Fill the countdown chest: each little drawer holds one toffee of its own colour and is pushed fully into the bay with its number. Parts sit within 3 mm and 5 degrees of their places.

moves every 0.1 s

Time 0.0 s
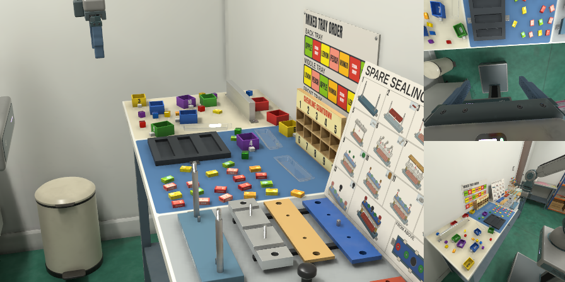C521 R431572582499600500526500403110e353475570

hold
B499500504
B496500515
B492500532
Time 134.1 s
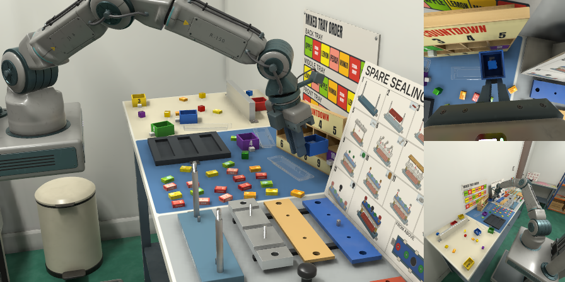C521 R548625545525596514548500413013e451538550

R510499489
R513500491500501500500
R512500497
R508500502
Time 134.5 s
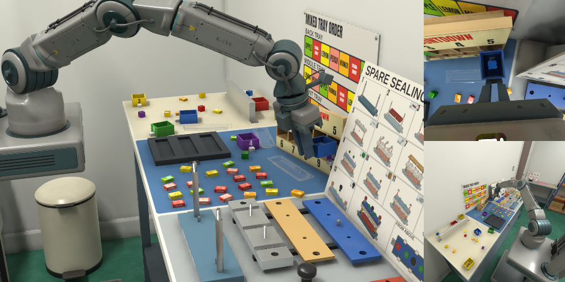C521 R552625542525596514548500412013e455543550

R505499502
R503499501
R504500502
R504501503
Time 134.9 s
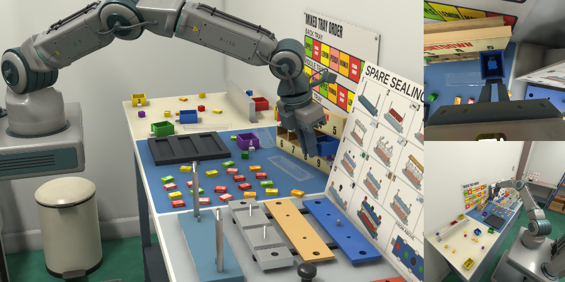C521 R554625543525596514548500412013e456545551

R505500503
hold
hold
hold
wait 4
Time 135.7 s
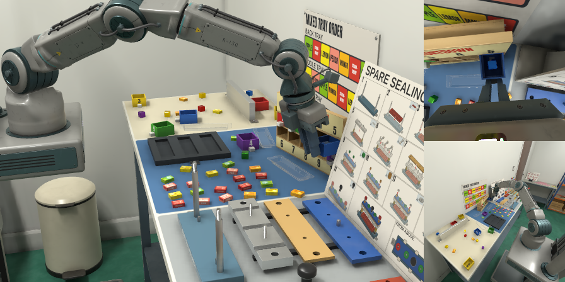C521 R555625544525596514548500412013e457546552

R505500502
R509500504
R511500506
R509500505
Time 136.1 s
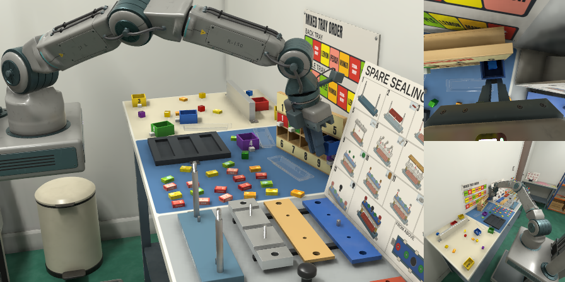C521 R558625545525596514548500412013e459548554

R508500505
R507500504
R505500503
R503500501500500500510
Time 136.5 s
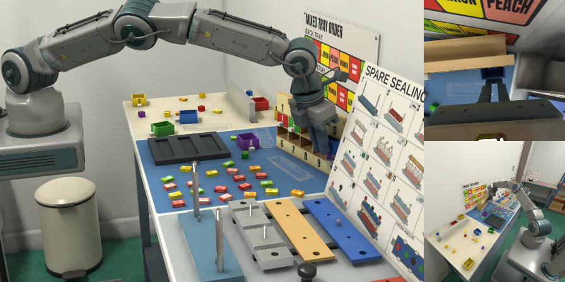C521 R561625547525596514548500412013e461551555

R501500501500500500509
hold
R500499500
hold
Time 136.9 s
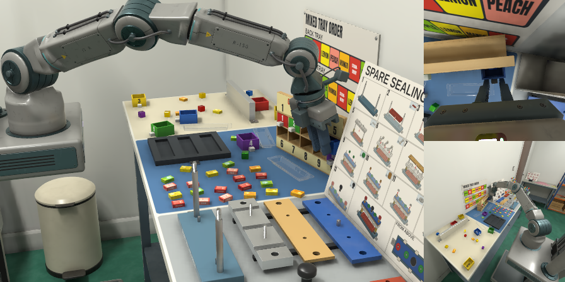C521 R561625547525596514548500412022e462551556

R502500501
R503501502
R504501503
R504500502
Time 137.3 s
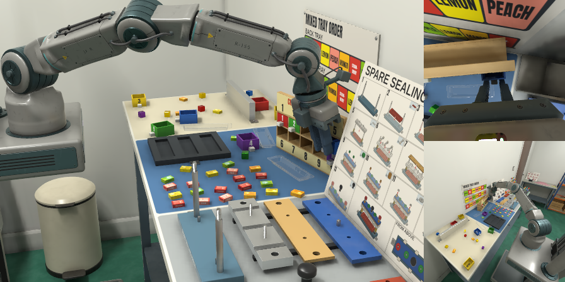C521 R562625548525596514548500412022e463553556

R504500502
R504500502
R504500503
R505500503
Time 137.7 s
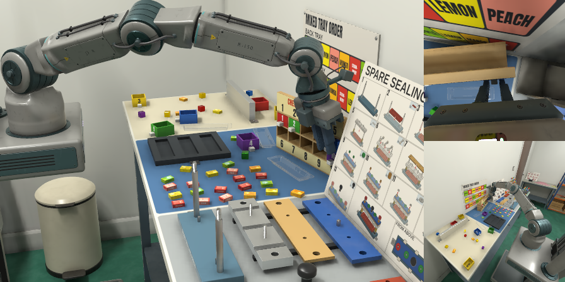C521 R564625548525596514548500412022e464555558

R504500502
R504500501
R503500502
R504500502
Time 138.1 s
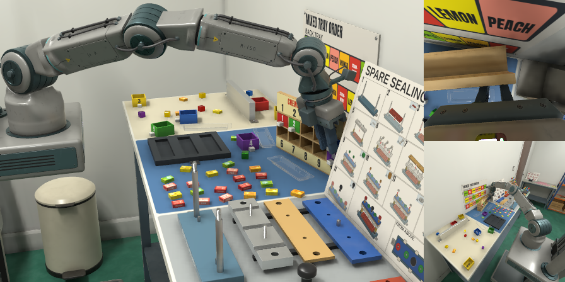C521 R566625549525596514548500412022e465557559

hold
hold
hold
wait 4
R493500497
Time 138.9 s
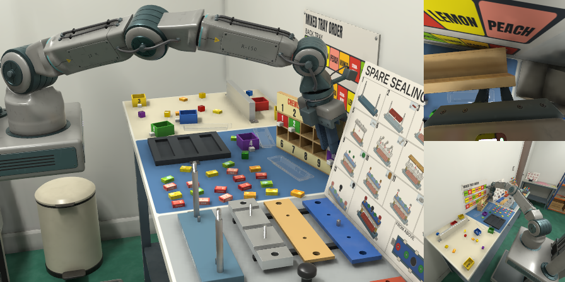C521 R566625549525596514548500412022e466558559

R485500493
R478499489
R476500490e480477483
R478500502500499501500e482477489
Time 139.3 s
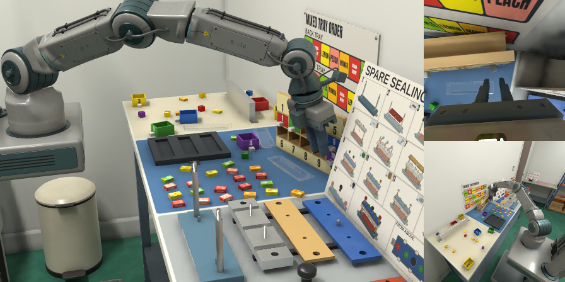C521 R559625546525596514548500412022e460549554

R480499515e485476497
R481499528
R479500535500501501503
R479499539
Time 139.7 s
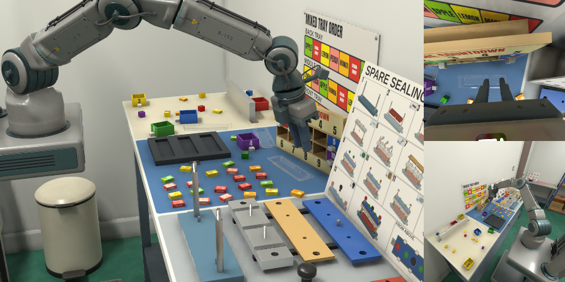C521 R550625555524596513548500412025e454538555

R479499540499500501500
R479499538
R481499537
R486500532
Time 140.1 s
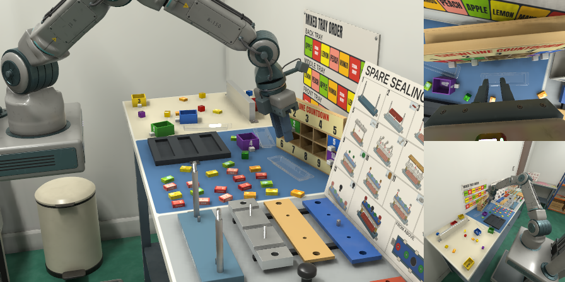C521 R542625569524596512548499412025e450527561

R493500526500500501500
R501500518
R507499512
R506500506
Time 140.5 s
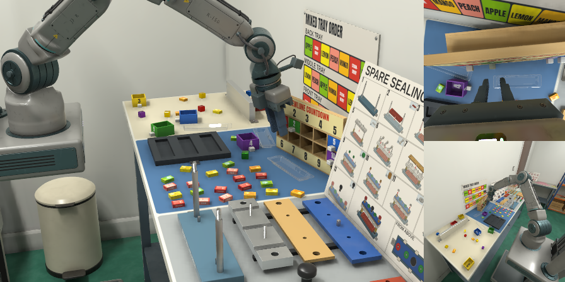C521 R541625579523597512548500412025e450525566

hold
hold
hold
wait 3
R504500502
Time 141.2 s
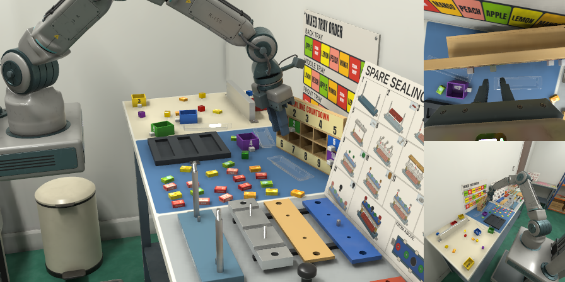C521 R541625580523597512548500412025e451526566

R509500504500499500500
R512500506
R512500506
R509500505
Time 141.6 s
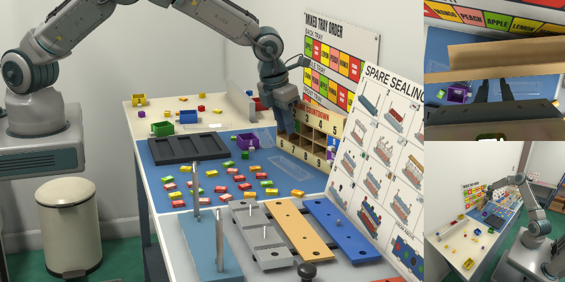C521 R545625582523597512549500413025e454528567

R507500503
hold
hold
R500500500
